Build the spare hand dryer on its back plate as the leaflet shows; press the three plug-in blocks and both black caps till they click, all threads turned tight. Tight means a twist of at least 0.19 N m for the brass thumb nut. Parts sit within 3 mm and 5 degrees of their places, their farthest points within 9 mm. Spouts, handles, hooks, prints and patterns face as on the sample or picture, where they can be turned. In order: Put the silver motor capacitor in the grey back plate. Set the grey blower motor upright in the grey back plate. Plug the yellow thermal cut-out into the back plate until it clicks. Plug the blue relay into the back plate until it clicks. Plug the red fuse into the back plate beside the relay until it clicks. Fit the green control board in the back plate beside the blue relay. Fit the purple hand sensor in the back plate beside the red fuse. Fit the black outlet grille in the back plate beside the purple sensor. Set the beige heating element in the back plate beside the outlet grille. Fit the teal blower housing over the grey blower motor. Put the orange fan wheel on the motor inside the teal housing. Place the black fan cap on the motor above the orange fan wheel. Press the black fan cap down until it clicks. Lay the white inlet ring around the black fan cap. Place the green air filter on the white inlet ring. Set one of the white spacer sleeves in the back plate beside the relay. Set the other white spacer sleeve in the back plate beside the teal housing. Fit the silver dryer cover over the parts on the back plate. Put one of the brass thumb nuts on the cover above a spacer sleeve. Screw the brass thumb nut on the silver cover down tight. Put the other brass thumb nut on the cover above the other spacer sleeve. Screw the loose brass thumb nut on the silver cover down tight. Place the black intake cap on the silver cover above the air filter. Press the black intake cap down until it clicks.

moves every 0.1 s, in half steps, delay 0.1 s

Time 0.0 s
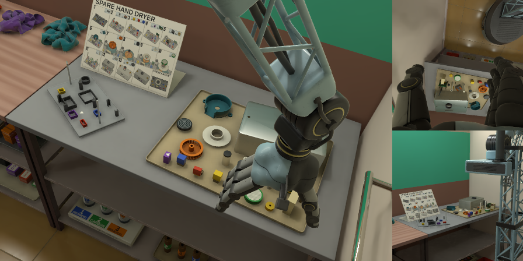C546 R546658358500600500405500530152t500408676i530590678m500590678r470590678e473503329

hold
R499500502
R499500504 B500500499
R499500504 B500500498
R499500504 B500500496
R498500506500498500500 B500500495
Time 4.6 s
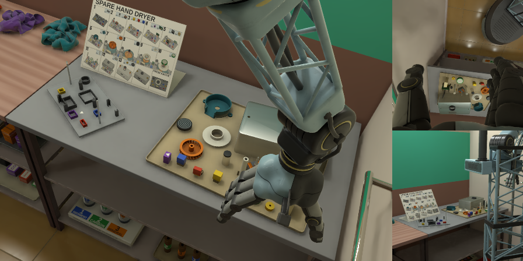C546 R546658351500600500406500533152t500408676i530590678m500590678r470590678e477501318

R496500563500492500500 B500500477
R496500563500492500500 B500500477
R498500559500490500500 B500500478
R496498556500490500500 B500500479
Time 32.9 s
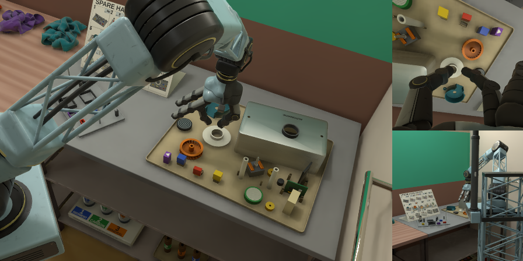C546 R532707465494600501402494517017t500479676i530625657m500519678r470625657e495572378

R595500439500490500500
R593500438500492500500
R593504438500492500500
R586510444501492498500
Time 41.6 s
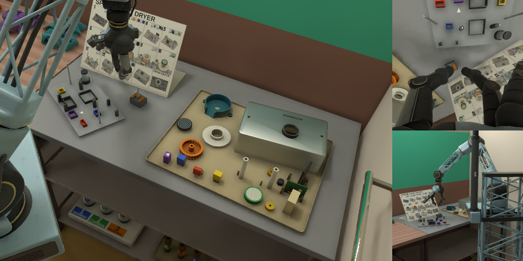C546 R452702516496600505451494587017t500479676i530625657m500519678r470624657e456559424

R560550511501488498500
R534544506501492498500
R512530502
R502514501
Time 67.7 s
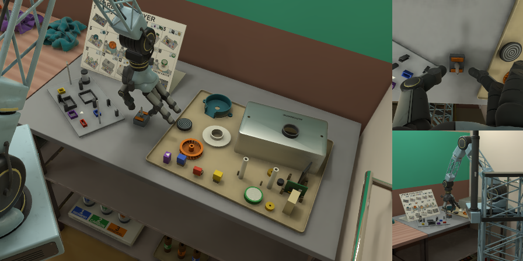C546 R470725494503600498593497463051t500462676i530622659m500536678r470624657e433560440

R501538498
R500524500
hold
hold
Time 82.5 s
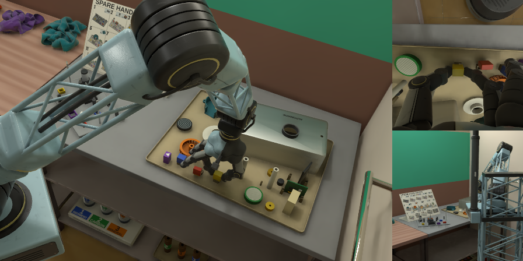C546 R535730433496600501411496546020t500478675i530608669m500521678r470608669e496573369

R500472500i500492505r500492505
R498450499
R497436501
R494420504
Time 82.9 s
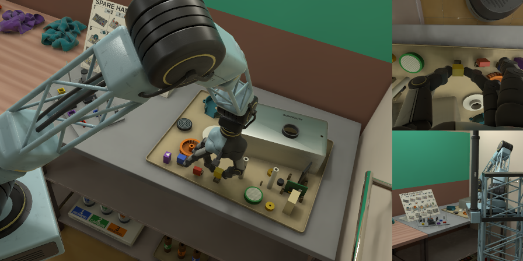C546 R534725433497600501411496546020t500478675i530599675m500521678r470599675e494570368

R488404509
R470402519499502502500
R446418536499506502500
R424448551499508502500
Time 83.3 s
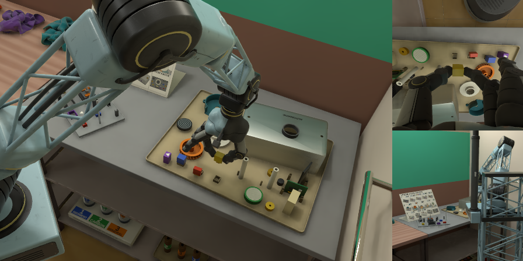C546 R532707435497600501412496547020t500478675i530598676m500521678r470598676e483560365

R409478562499508502500
R402496564500510500500e470480540
R401502568500510500500e472484543
R399500565499510502500e470484547
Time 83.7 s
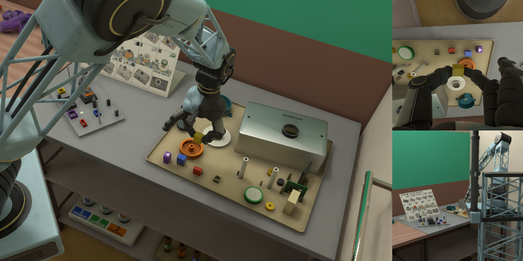C546 R514700446497600501415497552020t500478675i530598676m500521678r470598676e474553371

R399500565501510503500
R401500566502510501500
R399500565502508501500
R401498568499508502500
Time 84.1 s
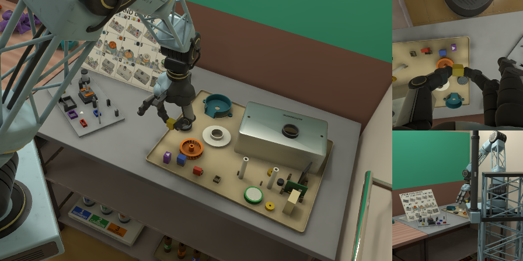C546 R494701459497600501419496558020t500478675i530598676m500521678r470598676e467549382

R401500566499510502500
R401500566501510503500
R399500565502510501500
R401500566502510501500
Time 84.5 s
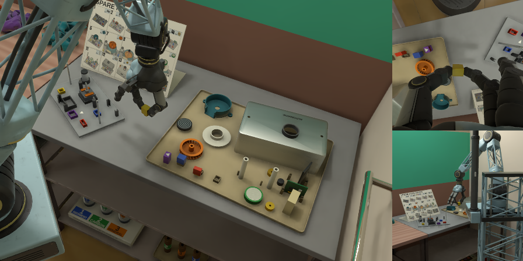C546 R473701473497600501423496564020t500478675i530598676m500521678r470598676e460548393

R401500566500508500500
R401498566499508502500
R399498565501510503500
R399500565502510501500
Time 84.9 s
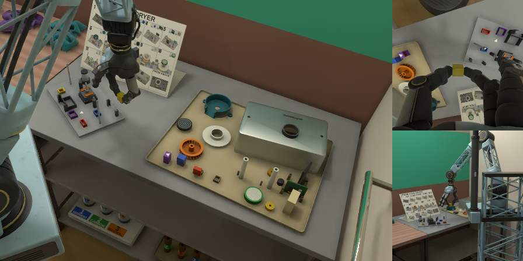C546 R453701486497600501427497569020t500478675i530598676m500521678r470598676e454548404

R401500566502510501500
R401500566502508501500
R401500566501508503500
R399498565499510502500
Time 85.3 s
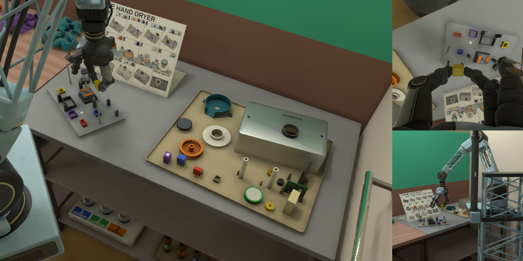C546 R432701500497600502433496574020t500478675i530598676m500521678r470598676e447550416

R399500565500510500500
R399500565502510501500
R400500563502510501500
R410514559502508501500
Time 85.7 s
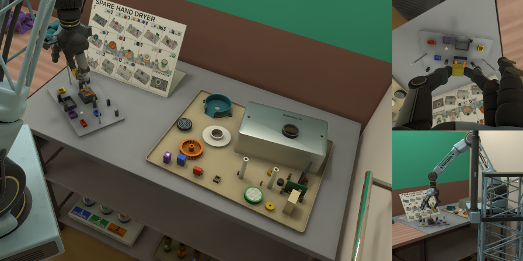C546 R412701513497600502438497578020t500478675i530598676m500521678r470598676e438554429

R421540552502506501500
R441568538502506501500
R466588524e490552567
R486590510e498550557
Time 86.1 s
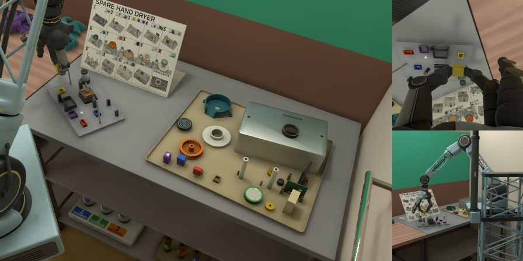C546 R395708524497600502443496582020t500478675i530598676m500521678r470598676e431561442

R497580503
R501554498
R501524498
hold
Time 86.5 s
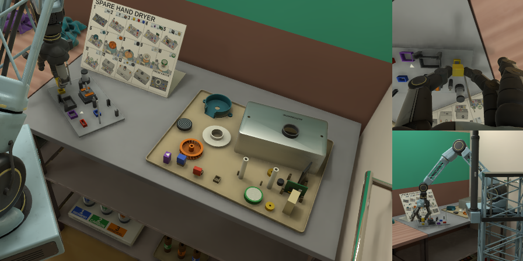C546 R393724525497600502443496582020t500478675i530598676m500521678r470598676e430570452

R501498498500500500500
hold
hold
R501504498
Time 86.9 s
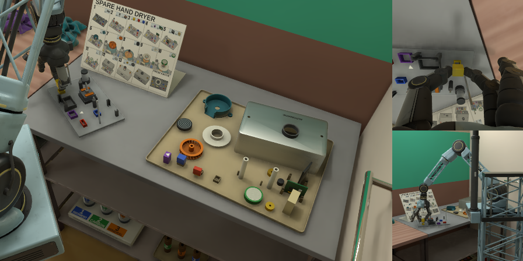C546 R393725525497600503443496582020t500478675i530598676m500521678r470598676e430570452

R501510498
R501512498
R502508501
R500508500
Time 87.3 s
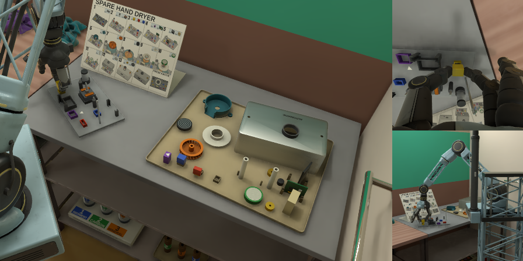C546 R393727525497600502443496582020t500478675i530598676m500521678r470598676e430571453

R500512500
R501514498
R501516498
R501516498497500501500
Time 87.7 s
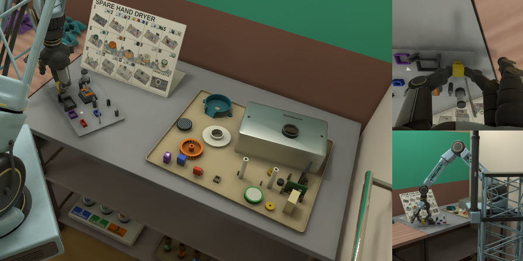C546 R393728525497600503443496582019t500479675i530598676m500521678r470598676e430572454

hold
hold
Rt500517494i500500499m500470487r500500499
Rt500520492i500501499m500465483r500501499
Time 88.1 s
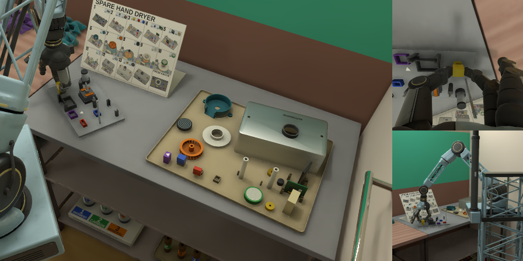C546 R393728525496600502443496582019t500479675i530598676m500521678r470598676e431573454

R501518498t500525489i500500499m500458477r500500499
R501522498t500526488i500497501m500457476r500497501
R499526497t500527488m500458478
R499528497m500458478
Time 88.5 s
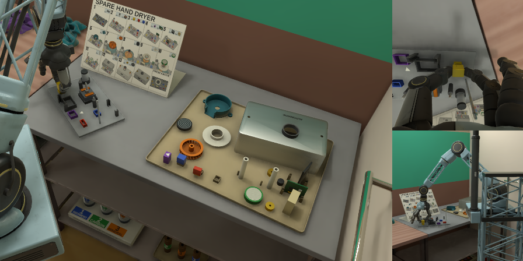C546 R393729525496600502443496582019t500479674i530596675m500521677r470596675e430573455

hold
hold
R501510498t500521491m500467485
R501502498t500507498m500488497
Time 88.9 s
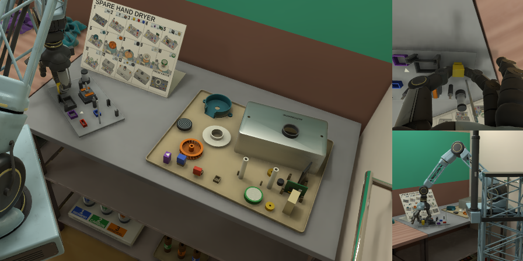C546 R393730525496600502443496582019t500479674i530595676m500521677r470595676e430573455

R499502497t500499500m500499500
R498502499m500499500
Rt500499500m500500499
R500500500
R501486498t500498500m500501500
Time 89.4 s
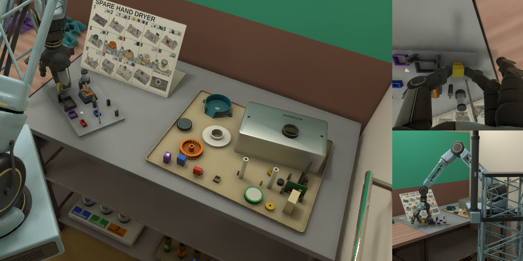C546 R393729525496600502443496582023t500477675i530595676m500523677r470595676e430573455

R501470498t500498499m500501500
R500462500
R500466500
R500480500t500499500i500511494r500511494
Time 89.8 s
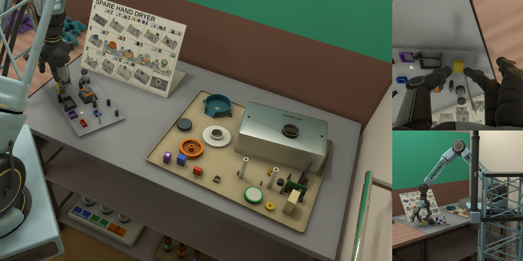C546 R393724525496600502443496582026t500475674i530595676m500524677r470595676e431571452

Rt500498501i500517491m500501500r500517491
Ri500517490m500501501r500517490
Ri500516489m500502501r500516490
Rt500498501i500514490r500514490
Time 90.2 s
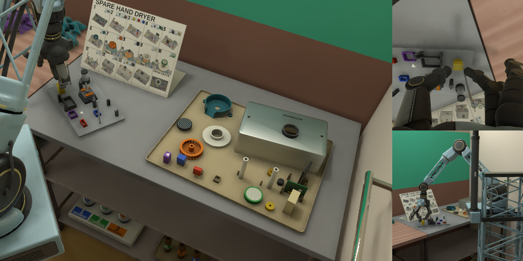C546 R393722525496600502443496582028t500474675i530611667m500525678r470611667e431569451

Rr500511492
R500490500t500500501i500506495m500498499
R500470500t500503499i500499500m500493498r500501499
R508444495500502500500t500501500i500501499m500499500r500503497
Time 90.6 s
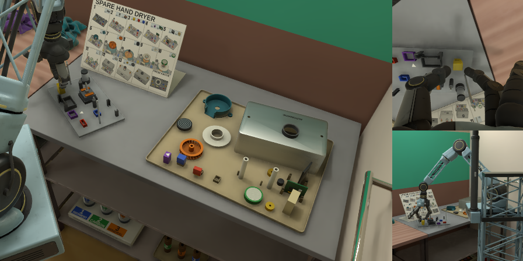C546 R393721525496600502443497582029t500473676i530623659m500525678r470622659e431569451

R523422483500506500500i500505496m500501501r500503497
R543418469500512500500i500505496
R563430455500518500500i500504496r500504496
R580452444498522499500t500499500i500501499
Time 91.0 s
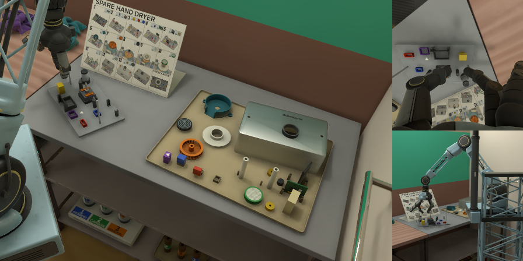C546 R399706521497600502448496585028t500473676i530624658m500524678r470622659e432560441

R589472437498524499500
R592486434498526499500i500503497
R594494434498526499500i500503497
R594498434498526499500
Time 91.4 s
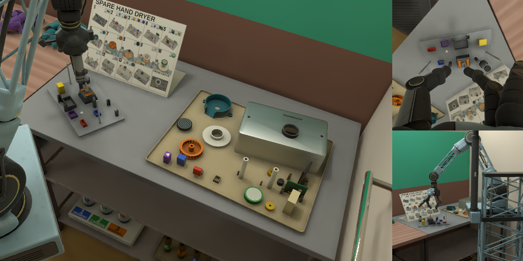C546 R418701508497600503463496593029t500473676i530623659m500524678r470622659e436551426

R594500434498526499500
R595498433499528497500
R595498433499528497500
R595500433500526500500
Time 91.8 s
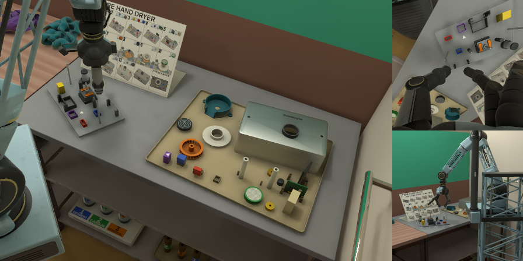C546 R437700495499600503482497598029t500473676i530622659m500524678r470622659e439547415

R594500434500526500500
R597502433499526497500
R594500434499526497500
R592500434498526499500
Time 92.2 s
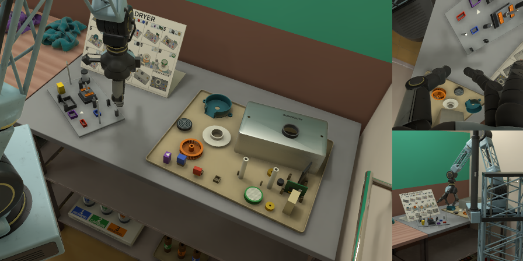C546 R456700481499600503500497600029t500473676i530622659m500524678r470622659e442544406

R594500434500526500500
R595500433501526498500
R595500433501528498500
R592502434499528497500
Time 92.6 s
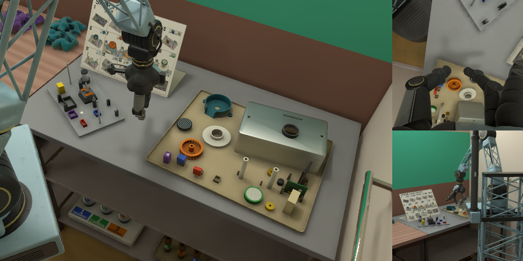C546 R476700468500600504519496598029t500473676i530622659m500524678r470622659e445543398

R592508436499526497500
R588518439500524500500e538510478
R583528441500522500500e547516483
R574546448501520498500
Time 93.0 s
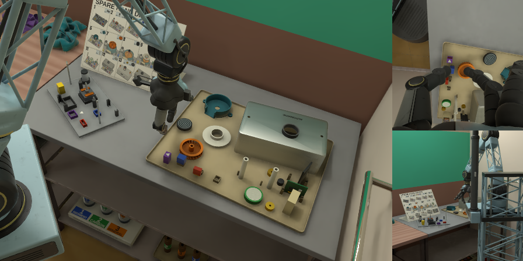C546 R494703455501600504537496593029t500473676i530622659m500524678r470622659e451543393

R557566461499516497500
R537574475499510497500
R519568488501506498500
R506548496501502498500
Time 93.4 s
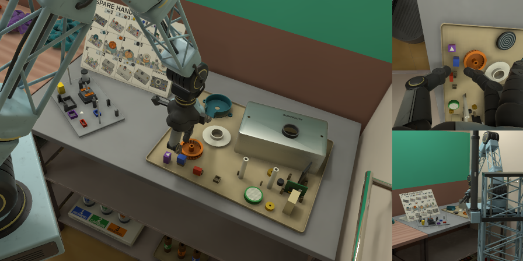C546 R506716448502600503546496589029t500473676i530622659m500524678r470622659e462550395

R498522499
R498506499
hold
hold
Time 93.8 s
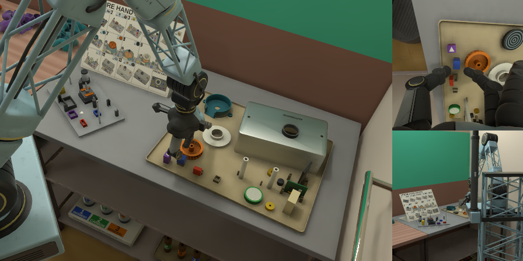C546 R505720448502600504547496588029t500473676i530622659m500524678r470622659e466553398

R500518500
R501536498
R501544498
R500538500
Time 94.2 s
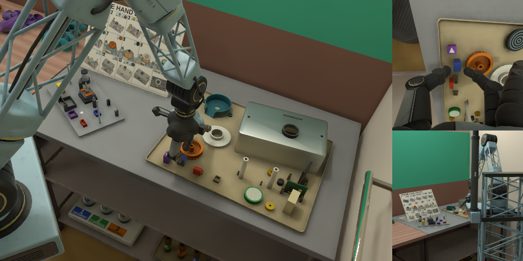C546 R506725447502600504546496588029t500473676i530622659m500524678r470622659e468554399

R500522500500500500500
hold
R500500500
hold
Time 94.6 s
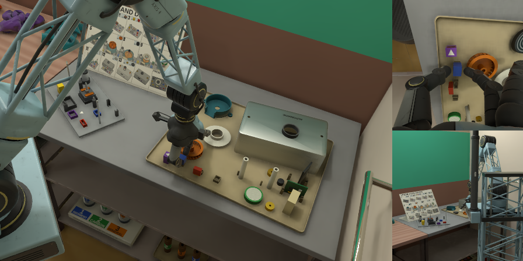C546 R506729447502600503546496588029t500473676i530622659m500524678r470622659e471558402

Rt500501500i500503498m500498500r500503498
Rt500504500m500495500
hold
Rt500504500m500495500
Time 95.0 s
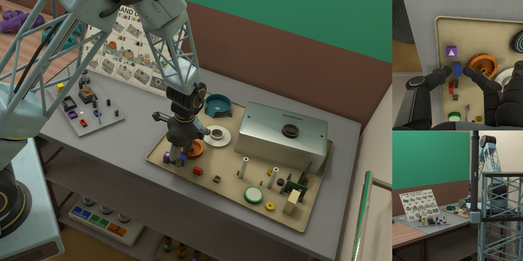C546 R506729447502600504546496588024t500474676i530624658m500522678r470624658e471557402

Rt500504500m500495500
Rt500504500m500495500
Rt500501501m500498500
Rt500506498i500498502m500490496r500498502
Rt500512495i500493506m500479491r500493506
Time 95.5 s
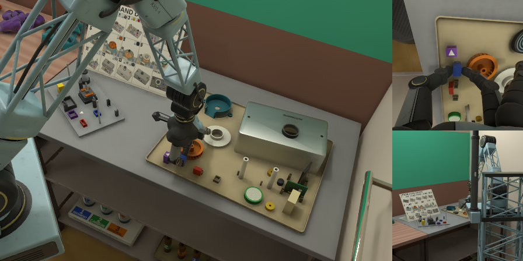C546 R506729447502600504546496589017t500478676i530625657m500518679r470625657e471557402

Rt500518492m500471486
Ri500492506m500473486r500492506
Rt500518492i500492506m500472486r500492506
Rt500518493i500492506r500492506
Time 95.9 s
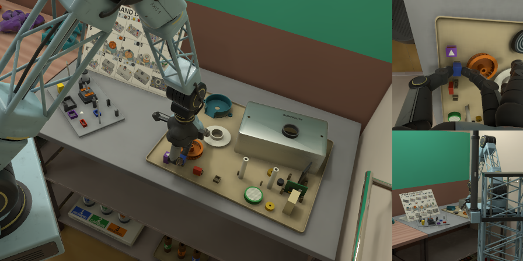C546 R506729447502600504546496589014t500479675i530618663m500516678r470618663e471557402

Ri500492505m500472487r500492505
Ri500492505r500492505
R500496500i500492505r500492505
R500482500i500492505r500492505
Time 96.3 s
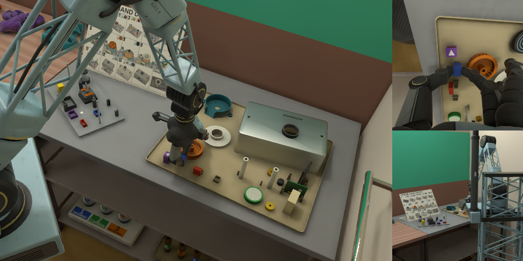C546 R506729447502600504546496589014t500479675i530608669m500516678r470608669e471557402

R500462500i500492505r500492505
R498446499
R498434499
R497418501
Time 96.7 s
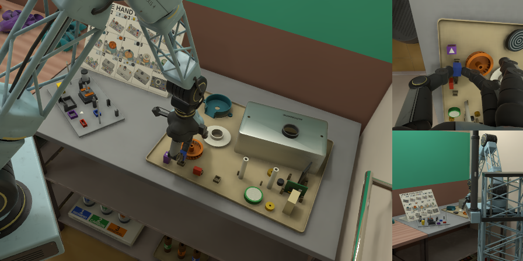C546 R505722447502600504546496588014t500479675i530599675m500516678r470599675e467554399

R492400505500502500500
R480392514500504500500
R466400524499506502500
R442432541499510502500
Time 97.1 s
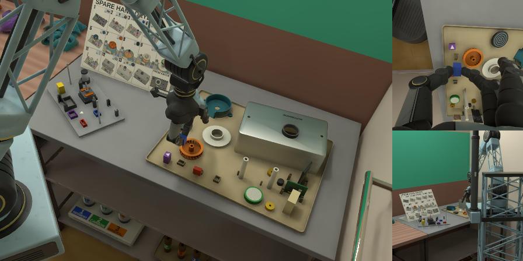C546 R504703449503600504548495588014t500479675i530598676m500516678r470598676e454544390

R421466554499514502500
R406490564499516502500
R405498567500516500500
R406500566500518500500
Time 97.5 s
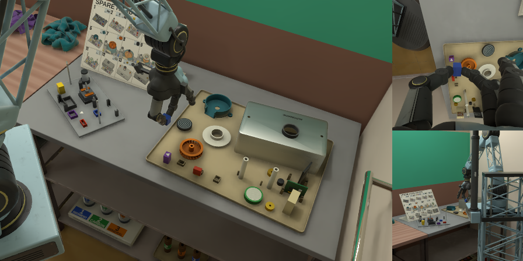C546 R489694458502600503555496583014t500479675i530598676m500516678r470598676e443540392

R404500565500518500500
R404500565501518503500
R406500566501516503500
R406500566502516501500
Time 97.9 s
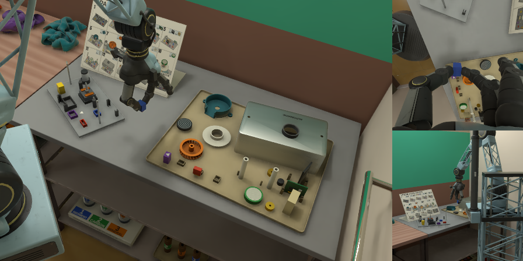C546 R469694472503600503565496576014t500479675i530598676m500516678r470598676e435539398

R406500566500516500500
R404500565500516500500
R406502564502516501500
R410512561502516501500
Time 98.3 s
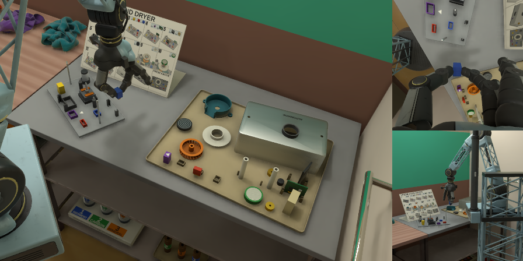C546 R450694485504600502574496567014t500479675i530598676m500516678r470598676e429540406

R417528557501516503500
R439556544501512503500
R463582527
R481596512500502500500e516544574
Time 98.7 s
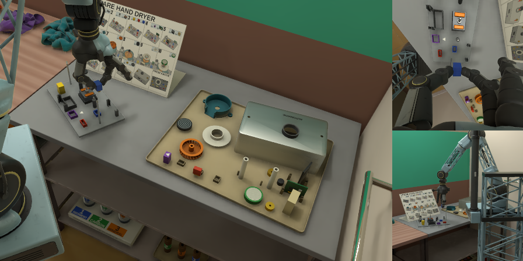C546 R433700496504600502581496559014t500479675i530598676m500516678r470598676e426544418

R489594507500502500500
R495582502
R498562499
R501534498
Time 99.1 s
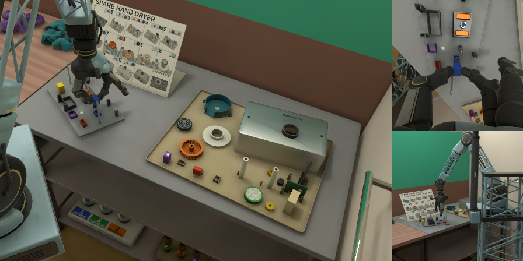C546 R430719498503600501582497558014t500479675i530598676m500516678r470598676e428553432

R501512498
hold
hold
R500506500
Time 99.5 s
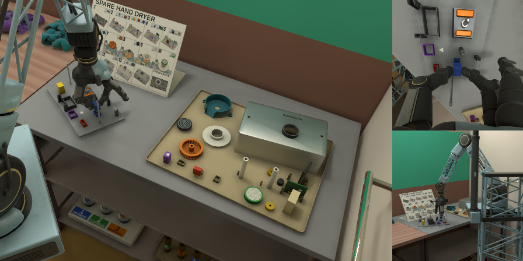C546 R430723498503600502582496558014t500479675i530598676m500516678r470598676e428556436

R498512499
R498512499
R500508500501500498500
R501510498
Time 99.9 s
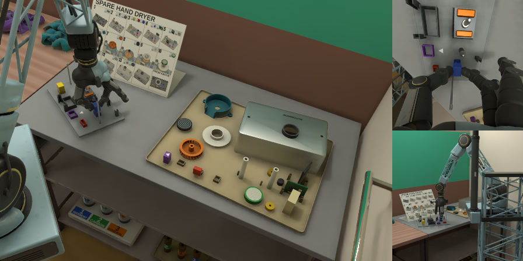C546 R430725498503600502581496558014t500479675i530598676m500516678r470598676e428556437

R501512498
R500516500
R500518500
R500518500
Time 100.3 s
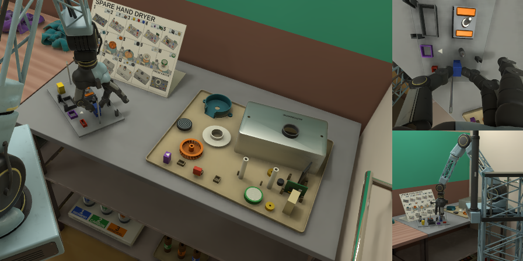C546 R430726498504600502581495558013t500480675i530598676m500516678r470598676e427557438

R501514498
hold
hold
R501518498t500520491i500500499m500467483r500501499
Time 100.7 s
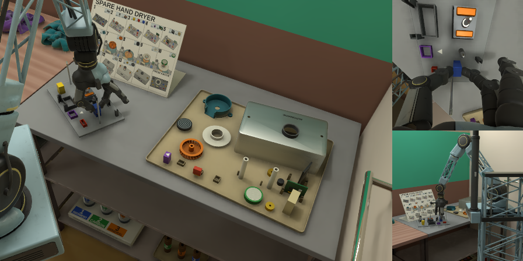C546 R430727498504600502581495558013t500480675i530598676m500516677r470598676e427557439

R501524498t500525488m500460477
R501528498t500526488m500459476r500500499
R501528498i500497501r500498500
R500522500r500497501
